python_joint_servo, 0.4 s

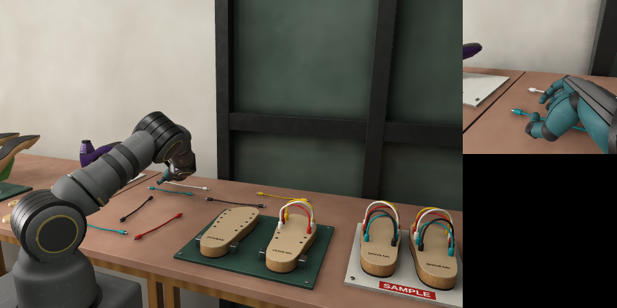R joints 27 58 43 79 43 18 -32, 650 161 40, 0 77 -63, 100 -1 -1, 10, tips 14 23 90, 14 56 92, 5 36 62. Torso joints 429. Base. Camera -371 -529 454, 89 38 -26, 39 -92 -1
arm.servo_j([0.473, 1.016, 0.752, 1.385, 0.749, 0.318, -0.564])
arm.gripper.move(0.010)
arm.move_thumb(0.014, 0.023, 0.090)
arm.move_index(0.014, 0.056, 0.092)
arm.move_middle(0.005, 0.036, 0.062)
torso.move(0.429)
base.move(0.000, 0.000, 0.000)

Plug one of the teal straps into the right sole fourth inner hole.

arm.servo_j([0.400, 1.082, 0.759, 1.317, 0.754, 0.272, -0.560])
arm.gripper.move(0.011)
arm.move_index(0.014, 0.055, 0.091)
